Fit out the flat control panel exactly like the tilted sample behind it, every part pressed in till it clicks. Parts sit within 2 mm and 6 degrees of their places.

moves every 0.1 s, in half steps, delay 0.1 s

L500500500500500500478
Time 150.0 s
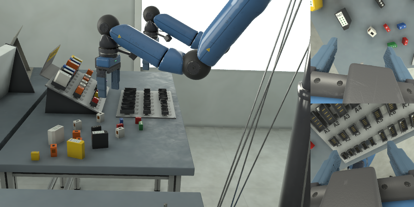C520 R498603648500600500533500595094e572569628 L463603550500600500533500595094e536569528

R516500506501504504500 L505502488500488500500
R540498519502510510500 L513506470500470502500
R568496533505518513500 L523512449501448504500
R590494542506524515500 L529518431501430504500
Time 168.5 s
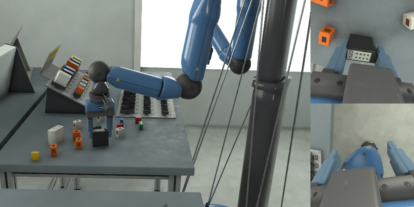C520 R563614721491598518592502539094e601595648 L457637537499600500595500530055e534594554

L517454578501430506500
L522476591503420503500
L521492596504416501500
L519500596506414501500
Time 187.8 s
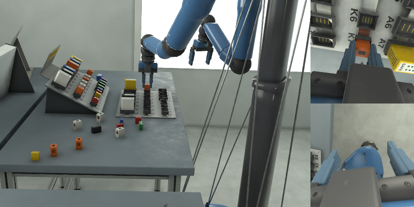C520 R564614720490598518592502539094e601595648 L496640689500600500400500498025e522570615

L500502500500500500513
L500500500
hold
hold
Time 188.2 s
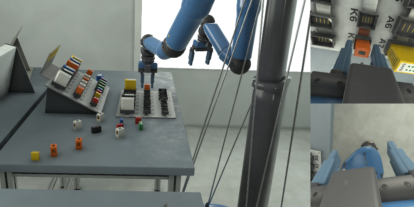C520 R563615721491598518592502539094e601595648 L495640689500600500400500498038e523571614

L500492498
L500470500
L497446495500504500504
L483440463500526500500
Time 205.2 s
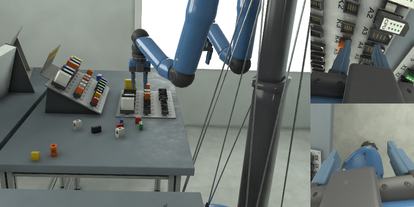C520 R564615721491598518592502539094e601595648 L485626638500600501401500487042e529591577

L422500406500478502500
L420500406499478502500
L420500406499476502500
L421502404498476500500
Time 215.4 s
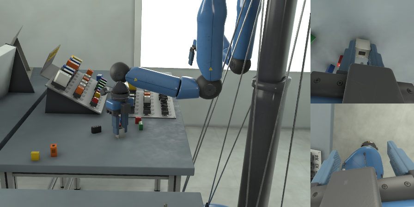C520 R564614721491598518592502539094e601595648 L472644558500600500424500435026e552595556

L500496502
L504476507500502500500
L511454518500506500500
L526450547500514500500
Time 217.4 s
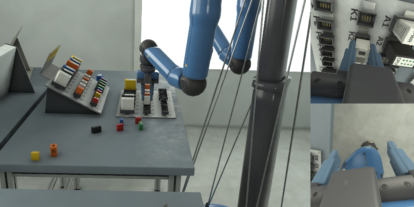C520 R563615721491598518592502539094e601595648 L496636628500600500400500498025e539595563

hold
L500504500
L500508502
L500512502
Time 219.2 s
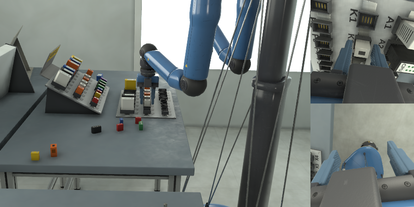C520 R563615721491598518592502539094e601595648 L497640629500600500400500498038e539595562

L500468500
L497442495500502500504
L479434472505510505500
L460440444510520508500
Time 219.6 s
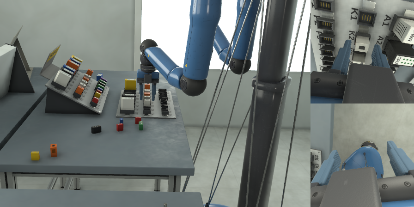C520 R564614721491598518592502539094e601595648 L496633628500600500400500499042e539595563

L444464415506530507500
L434488399499534506500
L427500394495536505500
L425502395495538503500
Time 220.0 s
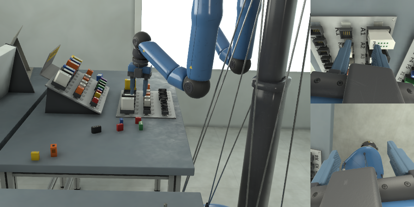C520 R564614721491598518592502539094e601595648 L485625612495600505402494519042e542595557

L427504396493538504500
L427506394492538502500
L427508392492536500500
L427508392494536499500
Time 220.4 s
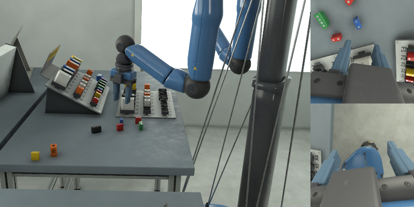C520 R564615721491598518592502539094e601595648 L469625589495600503411494546042e541595557

L427510394493538498500
L427510394495538495500
L427510392497538495500
L427510392497538497500
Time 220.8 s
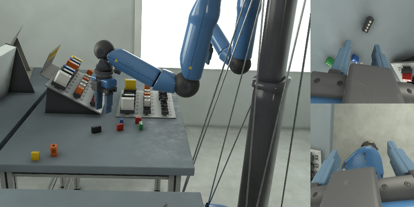C520 R564614721491598518592502539094e601595648 L453627566498600501427498569042e530594557

L427510392498536499500
L427508392498536500500
L427508392498538500500
L427508396498538500500
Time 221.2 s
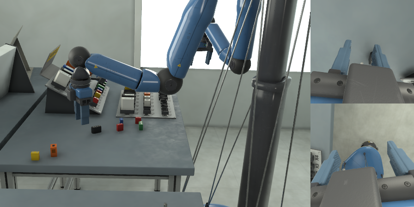C520 R563614721491598518592502539094e601595648 L437629543500600501449499586042e514590552

L434510405498534500500
L445514419498528500500
L462522443499520502500
L477526466499512502500
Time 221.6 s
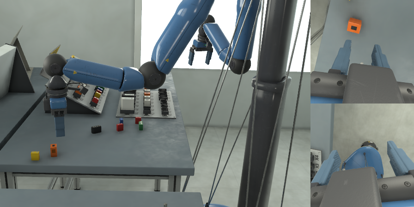C520 R563614721491598518592502539094e601595648 L423632523501600501472500596042e499583544

L492518485
L497504497
hold
hold
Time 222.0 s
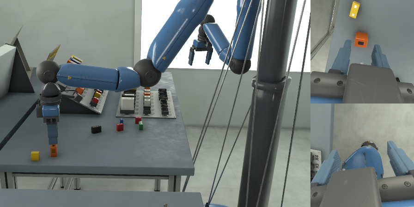C520 R563614721491598518592502539094e601595648 L420635518500600500477500597042e497581541

L500520498
L499538494
L499540496
L500532498500500500460
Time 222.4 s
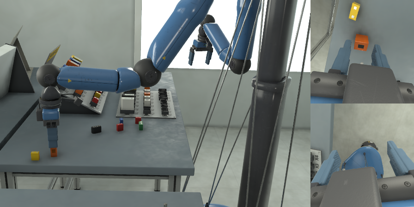C520 R564615721491598518592502539094e601595648 L420640518500600500477500597042e497581541

L500518500500500500460
L500504500500500500460
hold
L502500500500500500470
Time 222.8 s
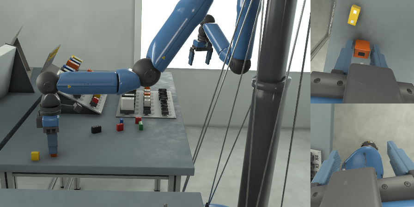C520 R563614721491598518592502539094e601595648 L420644518500600500477500597030e496580541

hold
L502498501
L513482513500494500500
L528468530500488500500
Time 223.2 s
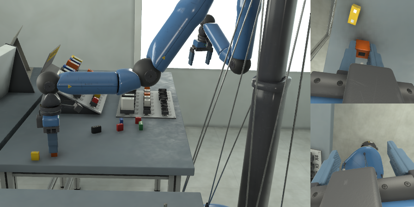C520 R563614721491598518592502539094e601595648 L420644518500600500477500597025e496580541

L552468555500478500500
L574476577500468500500
L583482589500462500500
L584486593502462500500
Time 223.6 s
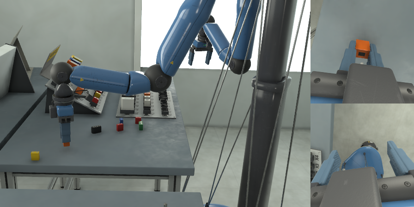C520 R563614721491598518592502539094e601595648 L431638529499600500462500592025e509588547

L582488593501462498500
L580488594501460498500
L579490596502460500500
L579490596502462500500
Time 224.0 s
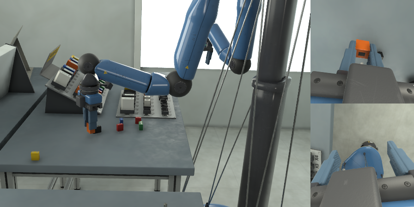C520 R564614721491598518592502539094e601595648 L449635549500600500437500577025e527593555

L577492599501462498500
L577494599501460498500
L575494599502460500500
L574494601502462500500
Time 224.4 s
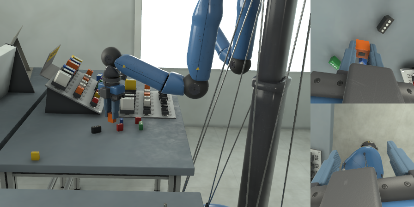C520 R564615721491598518592502539094e601595648 L466633570500600499417500556025e541595556

L572494602502462500500
L570494602502460500500
L569496605502460500500
L568500603501462498500
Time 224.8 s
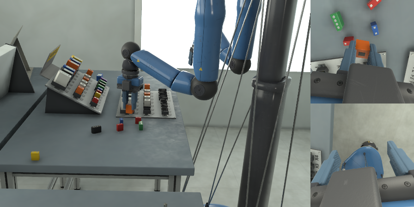C520 R564614721491598518592502539094e601595648 L481631592499600499404499529025e548595553

L560506595501466498500
L550510580502470500500
L534518556502480500500
L518524533502488500500
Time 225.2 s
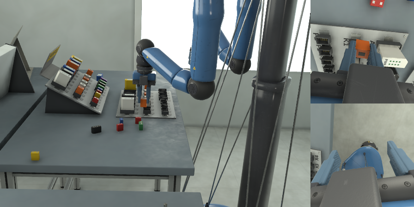C520 R564615721491598518592502539094e601595648 L494632612499600499400499504025e545595554

L508516515
hold
L500500500
hold
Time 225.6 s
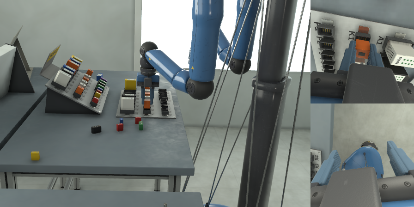C520 R563614721491598518592502539094e601595648 L497636616500600500400500499025e544595555

hold
L500504498
L501508496
L501510496
L500512498
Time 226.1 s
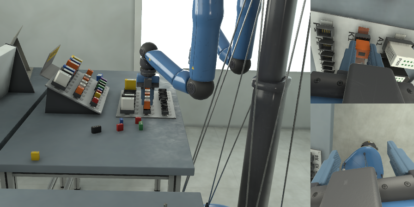C520 R564615721491598518592502539094e601595648 L497637616500600500400500499025e545595554

L500514500
L500518500
L500522500
L500526500500500498500
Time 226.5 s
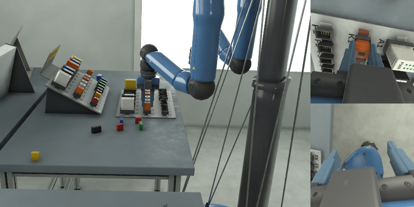C520 R564614721490598518592502539094e601595648 L497638616499600500400499498025e545595554

L500522500
hold
hold
L500510500500500500510
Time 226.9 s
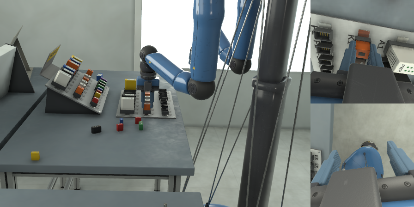C520 R564614720490598518592502539094e601595648 L497640616500600500400500498025e545595554

L500502500500500500513
L500500500
hold
hold
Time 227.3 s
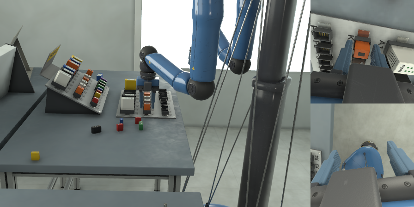C520 R563615721491598518592502539094e601595648 L497640616500600500400500498038e545595554

L501494498
L499472494500504500500
L493452487500514500513
L480460462500544500500
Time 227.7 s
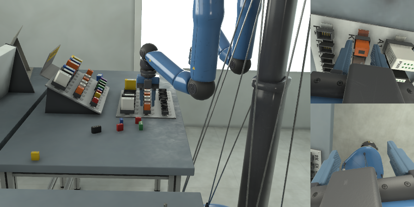C520 R564614721491598518592502539094e601595648 L497636615500600500400500501038e545595554

L470480435498574500500
L463492425498586500500
L459498425500586500500
L456502428500586500500
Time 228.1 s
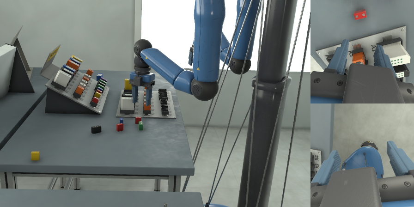C520 R564614721491598518592502539094e601595648 L490631602500600500415500552051e548595552

L453504433498586500500
L448504437498588500500
L444506439498590500500
L440506440498590500500
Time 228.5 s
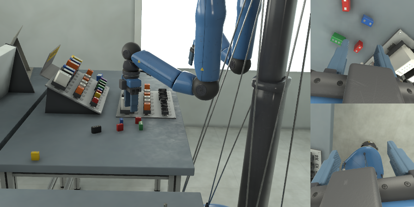C520 R564614721491598518592502539094e601595648 L479632587500600501465499594051e549595553

L437506443498590500500
L431506447499592502500
L426506448499592502500
L425508452498590500500
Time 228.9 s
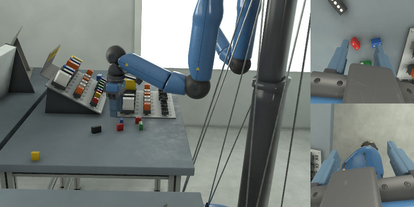C520 R564614721491598518592502539094e601595648 L465633575500600501532499595051e541595556

L429510462498582500500
L439512469498568500500
L458518479500546502500
L474520488500528502500
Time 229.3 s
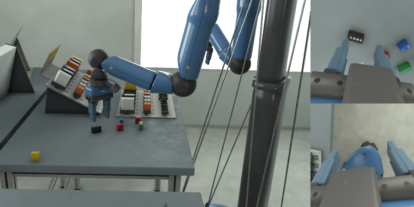C520 R563614721491598518592502539094e601595648 L451636567501600500578500563051e529594558

hold
hold
hold
hold
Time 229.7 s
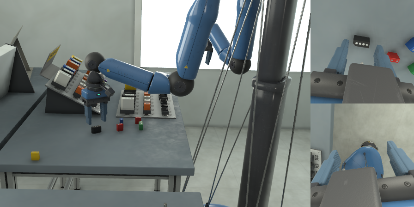C520 R564614721491598518592502539094e601595648 L449638566500600500583500556051e527593558

L498518499
L497534497
L499534496
L500526498500500500460
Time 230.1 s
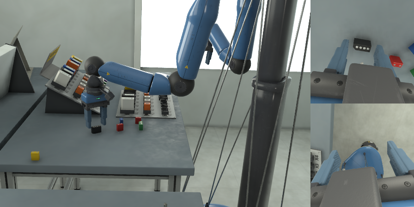C520 R563614721491598518592502539094e601595648 L449643566500600500583500556051e527593558

L502514500500500500460
L500504500500500500460
hold
hold
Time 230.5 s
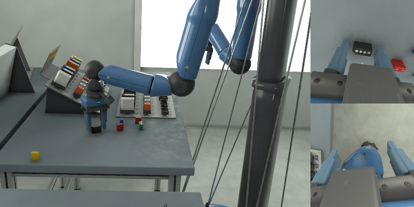C520 R564614721491598518592502539094e601595648 L448645566500600500583500556046e528594557

L502500500500500500461
hold
hold
L502496501
L512476505
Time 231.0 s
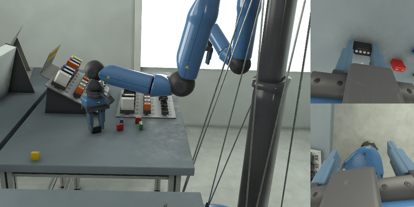C520 R564614721491598518592502539094e601595648 L449645566500600500583500556034e528594557

L527454510500504500500
L561450522500508500500
L593460537500510500500
L610474547500512500500
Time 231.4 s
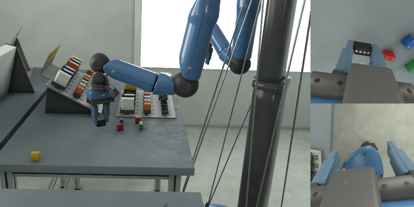C520 R563615721491598518592502539094e601595648 L455638569500600500584500554034e533594557

L612484555500514498500
L608490562501516498500
L603494568501516498500
L598496575501516498500
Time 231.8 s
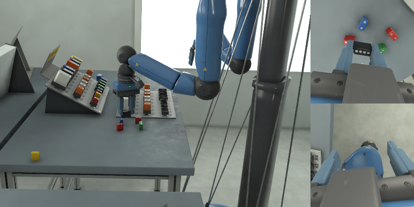C520 R564614721491598518592502539094e601595648 L479633580499600499589501545034e551595553

L593494585502516500500
L586496592502516500500
L577498599501516498500
L567500607501518498500
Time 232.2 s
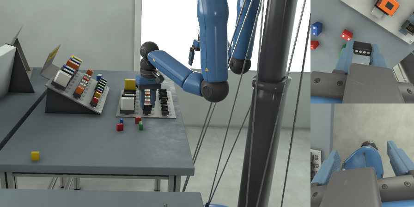C520 R564614721491598518592502539094e601595648 L499632598499600499594501534034e555594544

L558500613501518498500
L547502618501516498500
L537500621501516498500
L528500625501516498500
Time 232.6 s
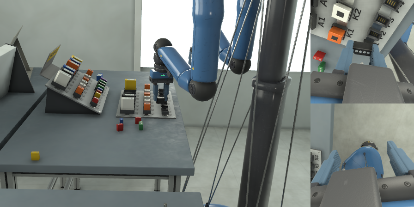C520 R563614721491598518592502539094e601595648 L512632622499600499598501522034e545595553

L520502627502516500500
L512502627502514500500
L503502625502514500500
L497506614502512500500
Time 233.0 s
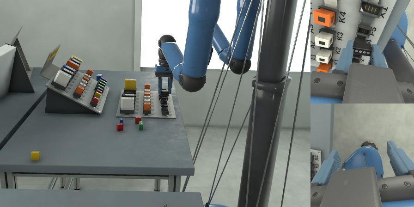C520 R564614721491598518592502539094e601595648 L517633649500600499599500510034e538593574

L494510596502510500500
L496516567502508500500
L495520540
L498514517
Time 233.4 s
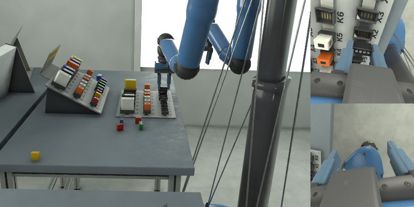C520 R563615721491598518592502539094e601595648 L516635669500600499600500502034e535587592

hold
L500500500
hold
hold
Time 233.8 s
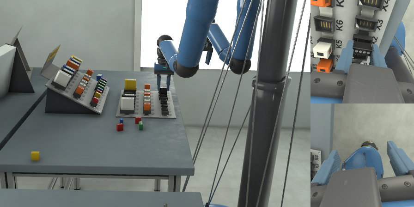C520 R564614721491598518592502539094e601595648 L516637671500600500600500502034e534586594

L500504502
L500508502
L500510500
L500512500
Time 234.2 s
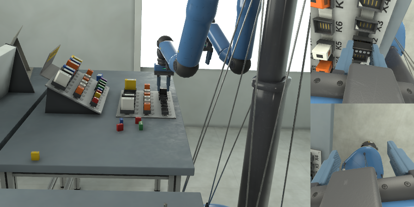C520 R564615721491598518592502539094e601595648 L516638672500600500600500502034e534586594

L500514500
L500516500
L500522500
L500526500
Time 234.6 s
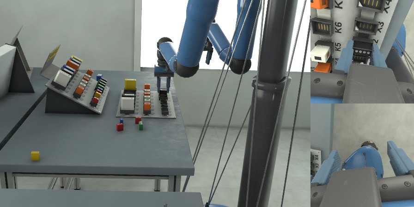C520 R564614720491598518592502539094e601595648 L516640671500600500600500502034e534586594

L500522500
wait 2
L500510500500500500510
L500502500500500500513
hold
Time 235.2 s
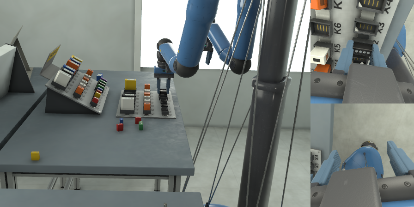C520 R564614720491598518592502539094e601595648 L516641671500600500600500502036e534586594

hold
hold
L500492498
L499470494500502500500
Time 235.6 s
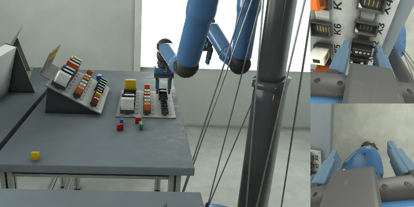C520 R564614721491598518592502539094e601595648 L516641672500600500600500502047e534586594

L496450483500508500504
L484456444500526500500
L475474405500544500500
L469490382500554500500
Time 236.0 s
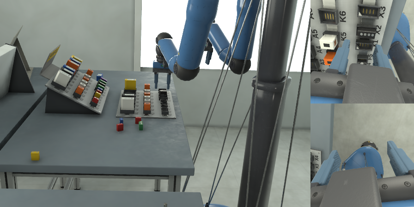C520 R564615721491598518592502539094e601595648 L513633663500600500599500488047e534588590

L468498376498556500500
L468500376498556500500
L468500378498556500500
L468502378498556500500
